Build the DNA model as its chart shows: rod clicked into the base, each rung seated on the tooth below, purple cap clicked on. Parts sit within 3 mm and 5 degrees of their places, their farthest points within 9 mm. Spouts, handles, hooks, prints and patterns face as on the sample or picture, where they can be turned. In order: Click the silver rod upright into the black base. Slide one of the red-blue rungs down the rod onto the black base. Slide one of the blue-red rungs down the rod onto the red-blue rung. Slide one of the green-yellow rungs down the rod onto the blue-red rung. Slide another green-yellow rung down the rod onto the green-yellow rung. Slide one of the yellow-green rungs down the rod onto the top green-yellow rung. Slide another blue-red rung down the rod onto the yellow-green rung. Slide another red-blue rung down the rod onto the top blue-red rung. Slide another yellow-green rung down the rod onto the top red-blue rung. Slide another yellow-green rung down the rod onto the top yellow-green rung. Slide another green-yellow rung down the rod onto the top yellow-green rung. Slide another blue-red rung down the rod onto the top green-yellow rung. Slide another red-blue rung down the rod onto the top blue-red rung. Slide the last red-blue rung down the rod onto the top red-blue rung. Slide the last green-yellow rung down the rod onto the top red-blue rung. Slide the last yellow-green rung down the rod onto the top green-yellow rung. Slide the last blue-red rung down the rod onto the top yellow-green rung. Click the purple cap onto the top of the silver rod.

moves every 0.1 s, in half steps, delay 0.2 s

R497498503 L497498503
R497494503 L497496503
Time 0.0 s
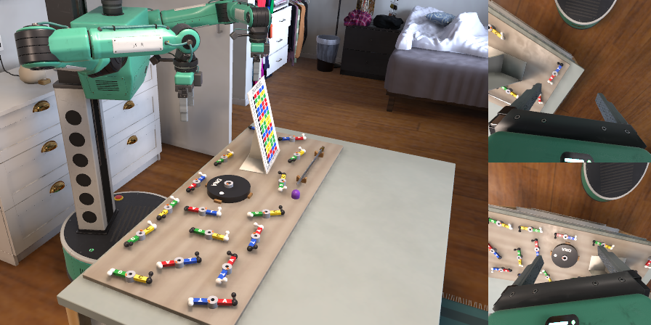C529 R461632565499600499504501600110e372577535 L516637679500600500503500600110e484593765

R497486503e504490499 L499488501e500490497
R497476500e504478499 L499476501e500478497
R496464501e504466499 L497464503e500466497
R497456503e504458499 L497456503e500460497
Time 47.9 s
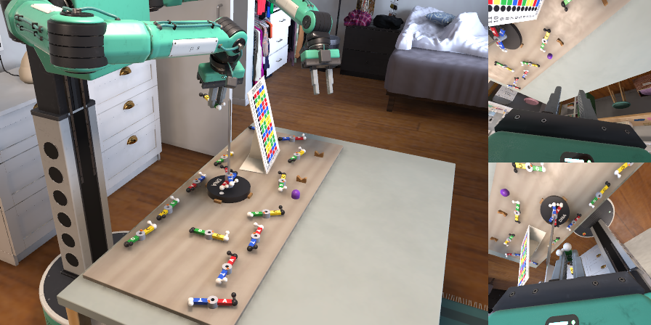C529 R484616542483593533411500454012e423554460 L565623584511587452598500522034e511552689

R536478518500472500500e549492543 L497614503511516500500e513558454
R534480517500474500500 L497608501509514499500e507558457
R529484515498476499500 L495598502509514499500
R519494511500482500500 L494586504507512499500
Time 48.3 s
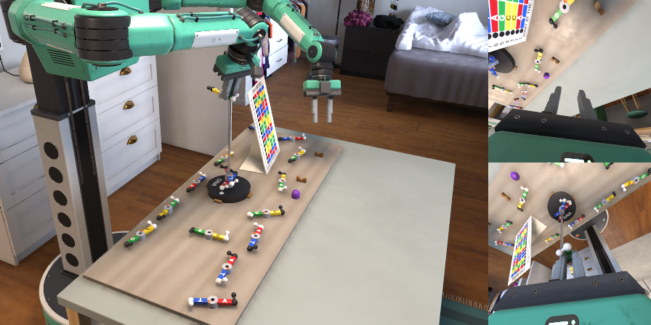C529 R493610546475593528424500434012e436551471 L566650585504591458600500508034e515565679

R513498506501488498500 L496558500504508500500
R507502503501492498500 L496536500503504499500
L496512498
R498500499
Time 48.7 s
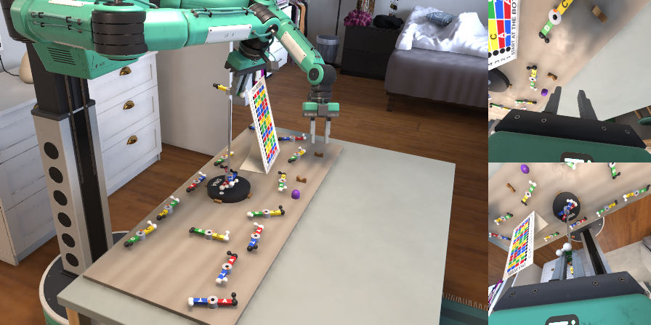C529 R497610548473593525431500427012e439552474 L566664585501592461600500502034e515573674

L498496499
hold
hold
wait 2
R494498498 L494496498
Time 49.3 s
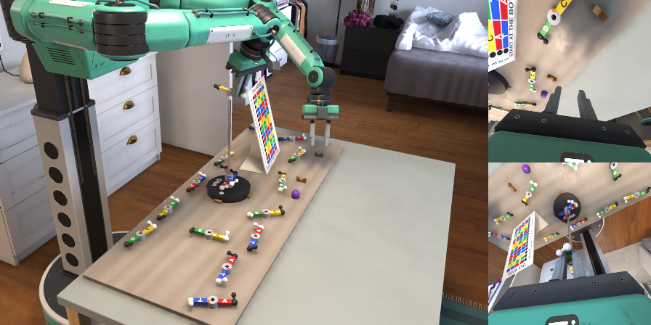C529 R497610548473593525432500427012e440552475 L566665585502592462600499502034e515574674

R493498495
L496496498
hold
hold
R497506501 L496498505500504500487
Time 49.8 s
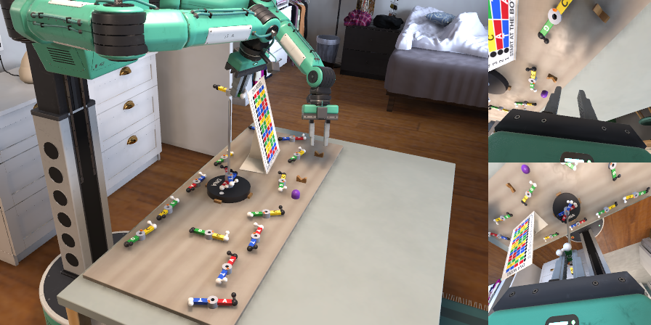C529 R497610547473593525432500427012e439552475 L566665585502592462600499502034e515574673

R495514502501498503500 L495498511500508500500
R495520502 L496500515500510500500
R496524500500500500500 L496500515500512500500
R496530498 L492502523500516500500
R496538498 L491502531500522500500e499506506
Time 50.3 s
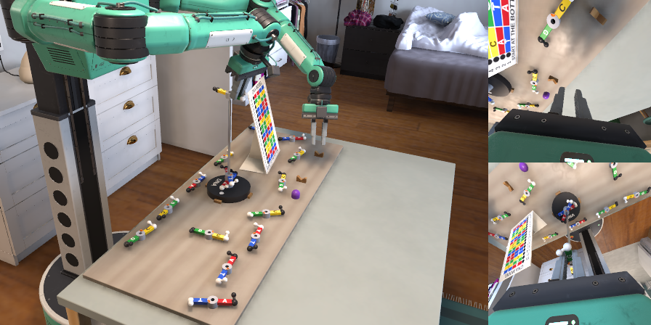C529 R496613548471592525433499426012e440554475 L566665587500592462600499497021e514575675

R498556499e505528504 L490504537500526500500
R497572501e509536510 L492504540500528500500
R497584501e507544509 L492506540500528500500
R498590499e508552512 L492504540500528500500
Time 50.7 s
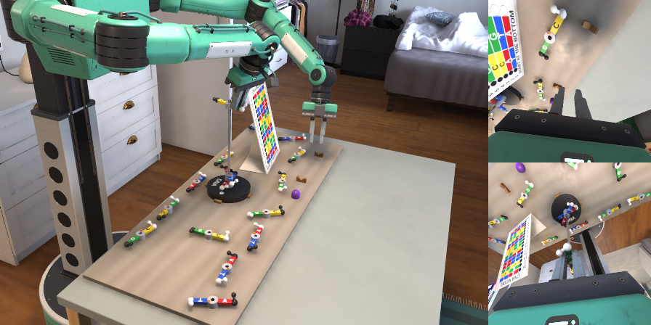C529 R496624548472593525432499426012e441560475 L564666594493592463598499480021e513576679

R498592499e509550515 L491504542500528500500
R496592498e505550513 L489504541502528501500
R496590498e506552516 L491504542503528499500
R496590498e504554517 L492504540501528498500
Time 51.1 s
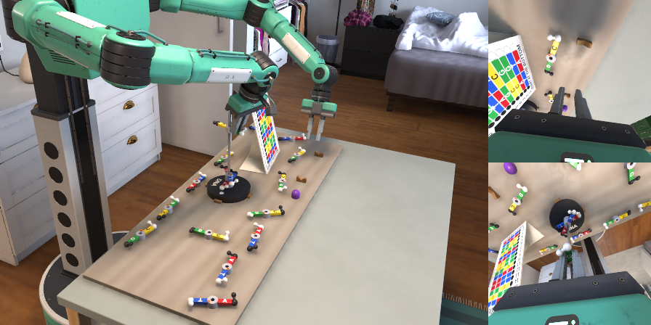C529 R496641548471592525433499426012e441568477 L563667601486592464593499462021e512577682

R498590499e508552523 L492504540500528500500
R497586501 L492504540500528500500
R498572499 L491504542500528500500
R496556498 L491504542500528500500
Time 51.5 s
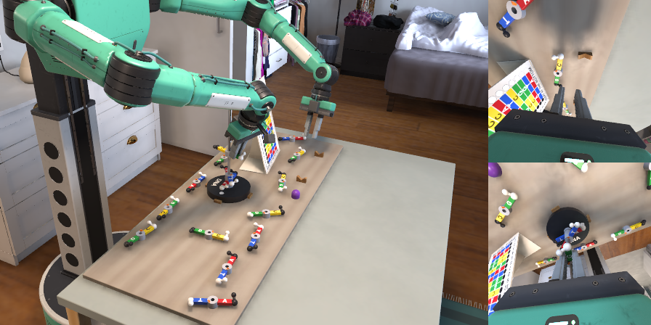C529 R496663548471592525433499426012e442581481 L562669611479593469581499442021e511578686

R496534498 L491502542500528500500
R498520499 L491502542500528500500
R498506499 L492504540500528500500
R498500499500500500510 L493504541503528499500
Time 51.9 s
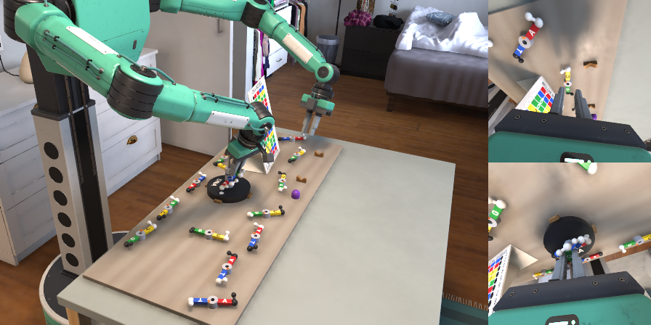C529 R496673548471592525433499426012e442586483 L560670619473593473569499428021e510579688

R496500498 L493504543503528499500
L491504542500528500500
L491504542500528500500e500500500
R497496501 L493506541500528500500e502500494
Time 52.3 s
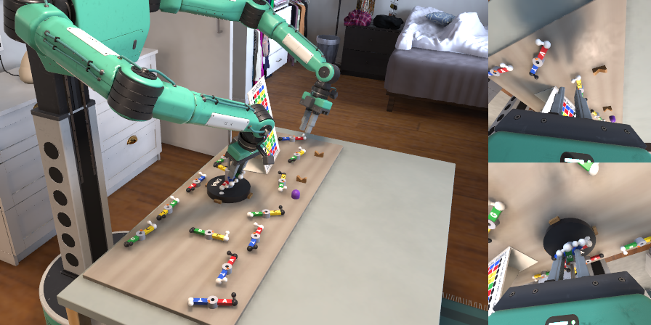C529 R496674548471592525433499426022e442587483 L559671628469593480553500415021e509580690

R498488499 L493506541500528500500
R498476499 L493508541500528500500
R499462497e504476495 L492512540501526498500
R497452497 L492514538501524498500
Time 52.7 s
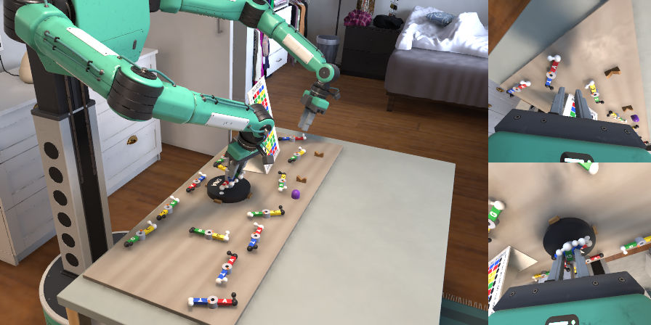C529 R496674548472592525433499426022e442586483 L558673637465593487534499406021e509579691

R492458488500506500500 L493516532500520500500
R484472476500514500500 L494518524500516500500
R475486461500524500500 L496516514502510501500
R469496452500530500500 L496512505503506499500
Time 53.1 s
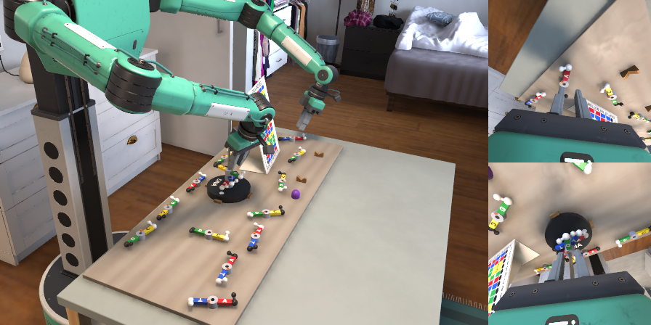C529 R496666547472593525431499427022e441581480 L557677645464593493517499402021e508581693

R465504446500534500500e447494447
R463508445500536500500e447498451
R460510446500536500500e443496451
R459512449500536500500
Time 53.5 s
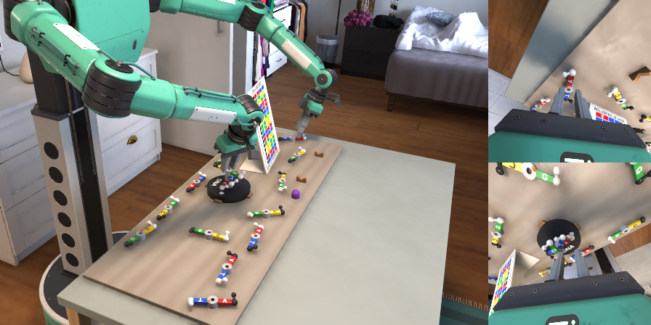C529 R489665536479593531416499446022e429579467 L557680647464593496512500401021e508582692

R457512453500536500500
R453514458500536500500 L498498499
R449514463500536500500
R445514470500536500500
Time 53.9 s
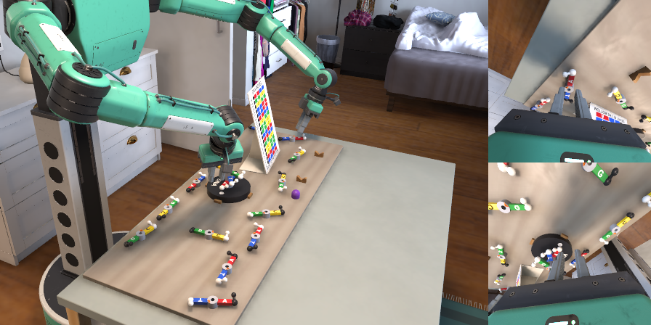C529 R482667527487593535406499467022e419579459 L557680647464593496512500401021e508582692

R441512475500536500500
R439512480500536500500e436496472
R436512488500538500500e439494476
R434514491500536500500
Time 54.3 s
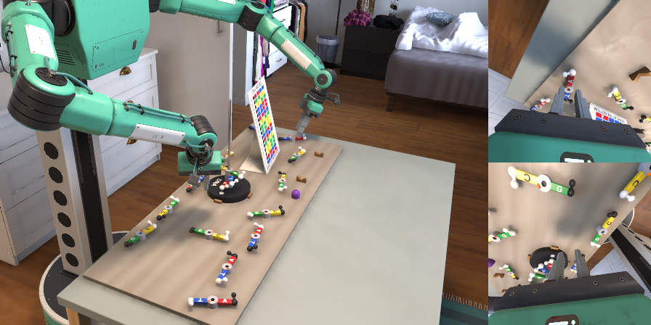C529 R471670520497593537400500493022e404579451 L557680647464593496512500401021e508582692

R433516493500536500500
R433520493500536500500
R441524496500532500500
R450528496500526500500
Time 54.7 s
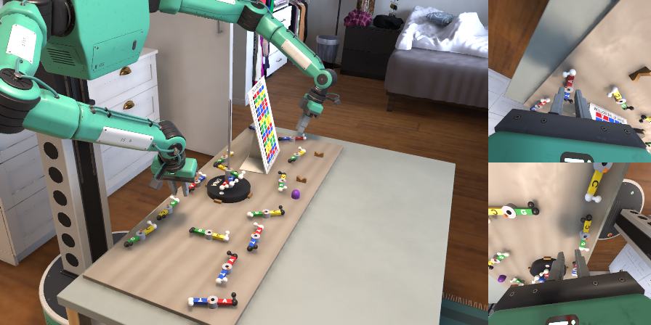C529 R456674518509593536403500523022e386579446 L557680647464593496512500401021e508582692

R468528497500516500500
R483522499500508500500
R493512501
hold
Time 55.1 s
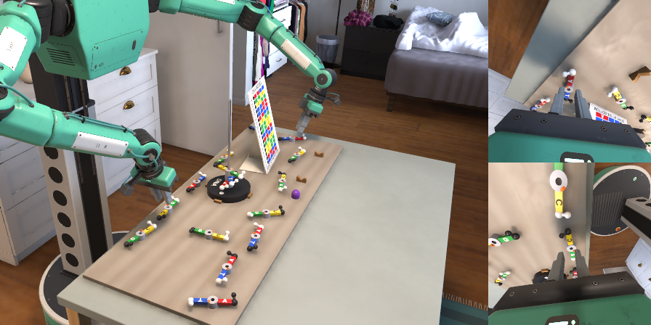C529 R447680517514593534408500539022e379581445 L557680647464593496512500401021e508582692

hold
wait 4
R500500500
hold
hold
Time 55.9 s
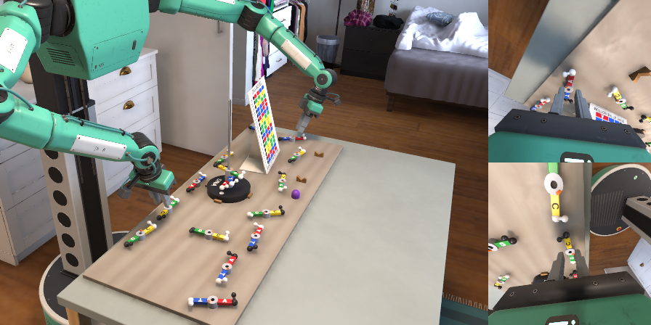C529 R447681517515593534408500539022e379582445 L557680647464593496512500401021e508582692

R499498502
hold
R499500502
R498508499
R498520499
R497532501
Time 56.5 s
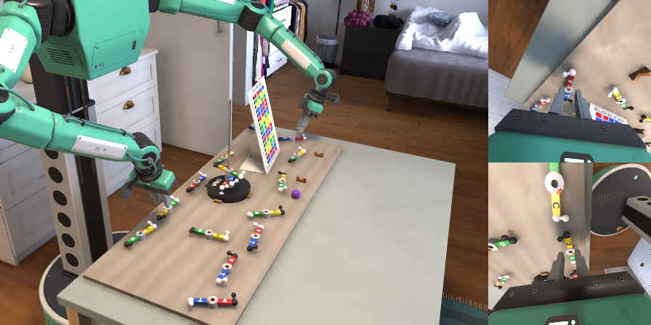C529 R447681517515593534408500539022e380582445 L557680647464593496512500401021e508582692

R497536501e518516508
R498530499e517508505
R498520499e511508505
L497498501
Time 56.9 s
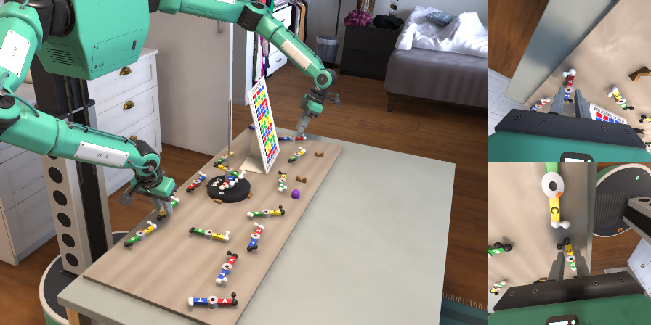C529 R447687517514593534408500539022e382585446 L557680647464593496512500401021e508582692

R497502501
R497498501
R497498501500500500479
hold
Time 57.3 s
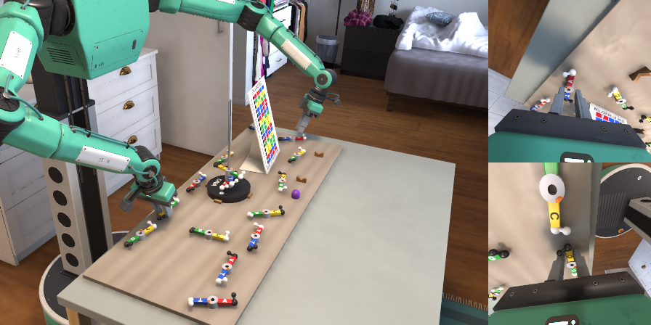C529 R447690517514593534408500539022e383586447 L557680647464593496512500401021e508582692

hold
hold
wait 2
R498492499
R497482501
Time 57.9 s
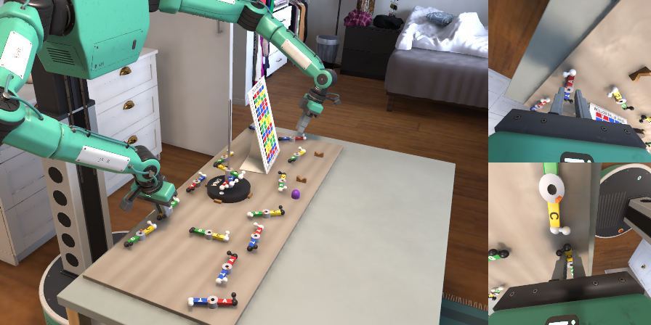C529 R447690517514593534408500539012e383586447 L557680647464593496512500401021e508582692

R499460502500502500500
R502436505500506500500
R509414510500512500500
R518400519500522500500
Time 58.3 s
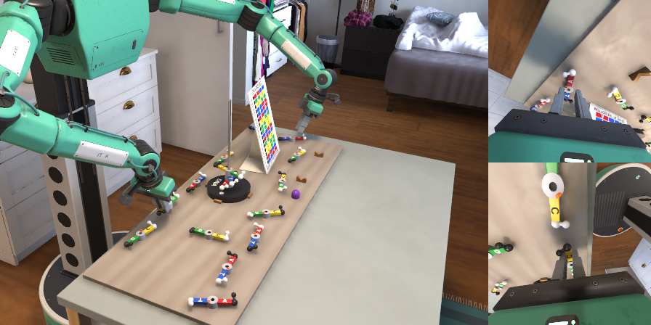C529 R447682517515593533409500541012e380582446 L557680647464593496512500401021e508582692

R526396524502530501500e505466493
R531396529502536501500
R533398529500538500500
R530402531500540500500
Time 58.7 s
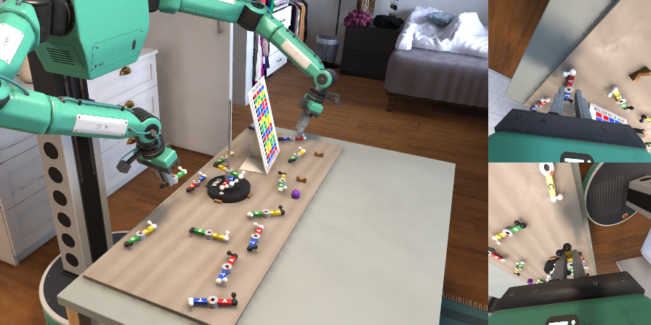C529 R452663521521593531417500556012e379577444 L557680647464593496512500401021e508582692

R530404531501538498500
R529406528501538498500
R531406529500538500500e555470509
R531404529500540500500e562464512
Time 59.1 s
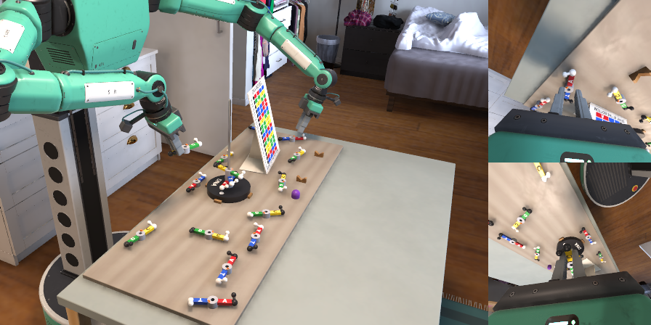C529 R460640528530593522439500579012e386572445 L557680647464593496512500401021e508582692

R532406531500540500500e569466517
R532410531500540500500e572462520
R536418533500538500500
R539426536500538500500
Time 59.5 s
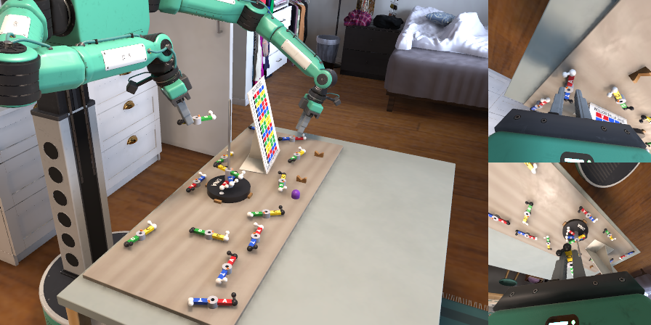C529 R466623533534593514462501592012e396566447 L557680647464593496512500401021e508582692

R543440542502540501500
R550456550501540498500
R553478553501536498500
R553498553501532498500
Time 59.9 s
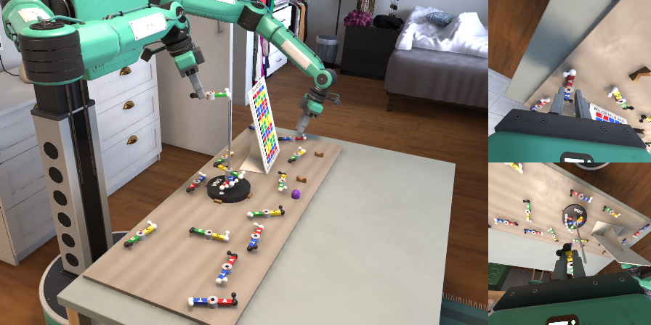C529 R476609541537593504490500599012e414558454 L557680647464593496512500401021e508582692

R541512542500524500500e564500549
R524518526500514500500
R509512510501506498500
R499506502501502498500 L496496498
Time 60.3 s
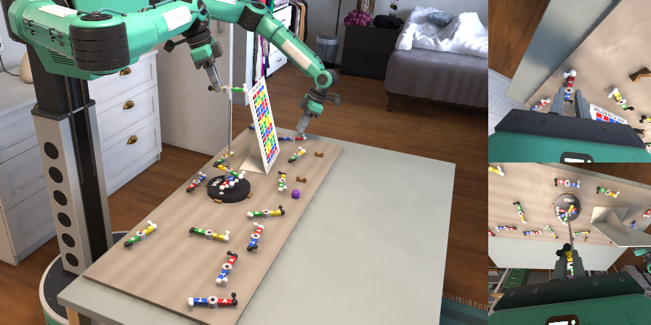C529 R486609551537593496510501599012e431556466 L557680647464593496512500401021e508583692

hold
hold
hold
hold
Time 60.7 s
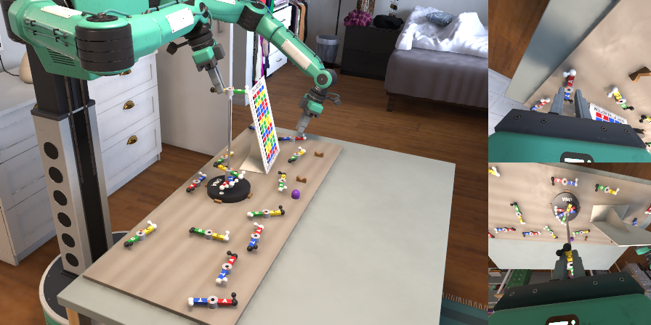C529 R487610552538593495512500599012e434557468 L557680647464593496512500401021e508583692

hold
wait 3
R495498496
hold
hold
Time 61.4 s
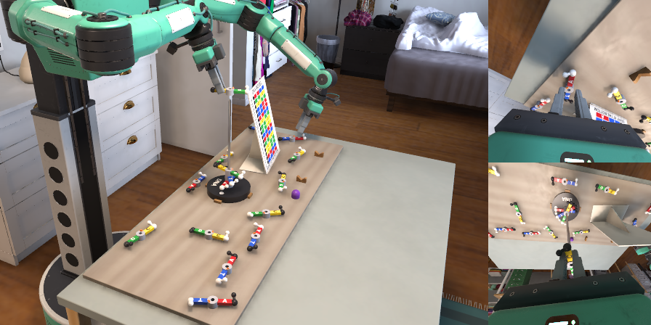C529 R487610552537593495512500599012e434557468 L557680647464593496512500401021e508583692

hold
R498506499
R498514499
R496522498
R496526498499500502500
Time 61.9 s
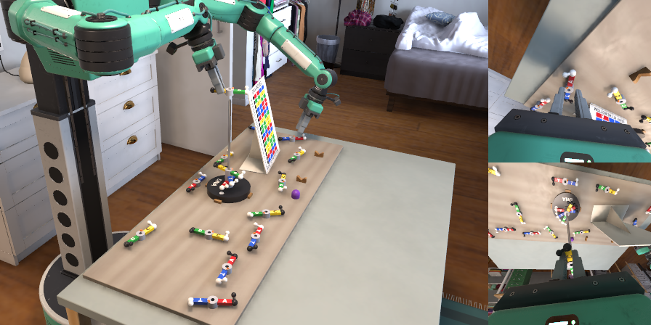C529 R487611552537593495512500599012e433558468 L557680647464593496512500401021e508583692

R496534498
R496546500
R496566498
R496584498e498550504
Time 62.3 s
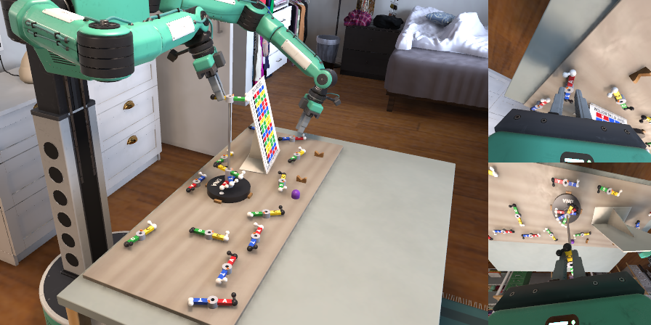C529 R487618552537593495512501599012e434563468 L557680647464593496512500401021e508583692

R496594498e499548506
R496596498
R496598498
R496596498
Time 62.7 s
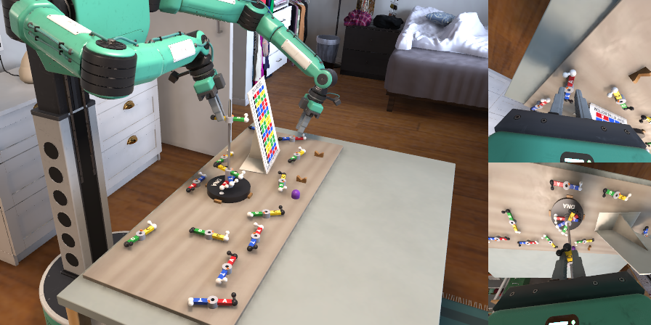C529 R487636552537593495512501599012e433574469 L557680647464593496512500401021e508582692

R496596498e495554511
R496594498e496550514
R496582498e496544514
R496564498e495538511
